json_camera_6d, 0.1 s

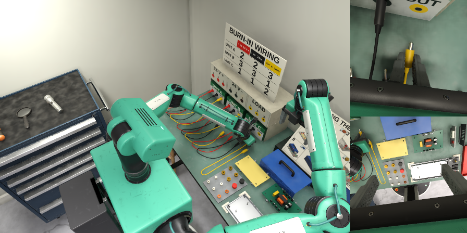R 451 55 965, 7 66 74, 50 62 -60, 110. L 410 147 1424, 41 44 80, 51 62 -60, 14. Base. Camera 2004, -7 -66 -75
{"right": {"position": [0.451, 0.055, 0.965], "rotation": [0.863, -0.415, 0.288, 0.500, 0.622, -0.602], "gripper": 0.110}, "left": {"position": [0.410, 0.147, 1.424], "rotation": [0.758, -0.652, -0.031, 0.508, 0.619, -0.599], "gripper": 0.014}, "base": [0.000, 0.000, 0.000]}

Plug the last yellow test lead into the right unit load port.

{"right": {"position": [0.451, 0.054, 0.965], "rotation": [0.863, -0.416, 0.287, 0.500, 0.622, -0.602], "gripper": 0.110}, "left": {"position": [0.410, 0.128, 1.407], "rotation": [0.758, -0.652, -0.030, 0.509, 0.620, -0.597], "gripper": 0.008}, "base": [0.000, 0.000, 0.000]}
